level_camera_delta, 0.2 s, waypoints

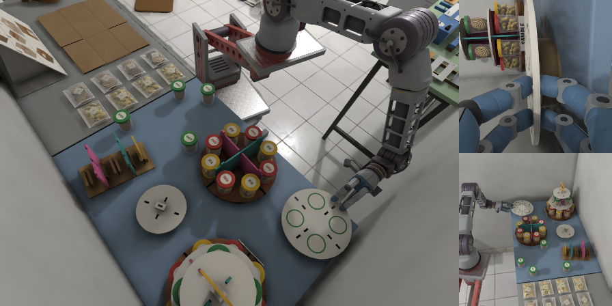R 392 719 238, -79 20 -58, 16 98 12, 0, tips 18 -7 145, 18 8 144, -18 7 145, -18 -8 146. Base. Camera 1543, 6 87 49, 100 -7 0

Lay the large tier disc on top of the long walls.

R500495500488500515500t501530480i500459469m500459468r500543465 B500500500
